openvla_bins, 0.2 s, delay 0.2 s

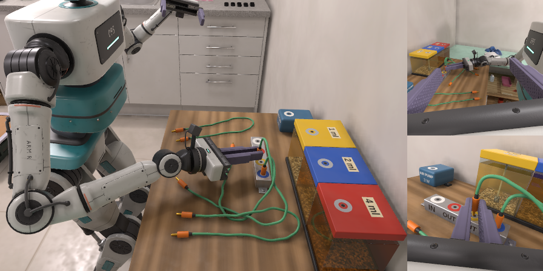R 145 49 862, 91 -7 42, 39 52 -76, 12. L -72 -423 1107, 10 63 -77, -96 -14 -24, 128. Base. Camera 603, 1 -82 -58

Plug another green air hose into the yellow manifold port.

128 128 128 128 128 128 1 128 128 128 128 128 128 255 128 128 128
